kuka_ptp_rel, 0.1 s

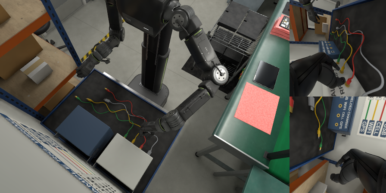R joints -1 -1 -27 124 -45 -76 -27, 471 -158 134, 35 -74 -57, 91 42 0, 13, tips 13 22 105, 13 57 106, 5 37 63, -8 34 56, -18 33 50. L joints 21 61 -28 91 94 -46 -98, 552 343 97, 62 8 -78, -9 100 3, 13, tips 13 -21 104, 12 -58 106, 5 -36 59, -8 -33 53, -18 -33 48. Torso joints 916. Base. Camera 718 435 958, -37 -23 -90, -57 82 3

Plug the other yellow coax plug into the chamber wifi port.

L: PTP_REL {A1 -1.71, A2 0.53, A3 -0.19, A4 4.74, A5 -11.73, A6 2.05, A7 13.14}
L: GRIP(12.6)
L: SET_middle({middle_x 0.0, middle_y -0.4, middle_z 1.5})
L: SET_ring({ring_x 0.0, ring_y 0.2, ring_z 1.0})
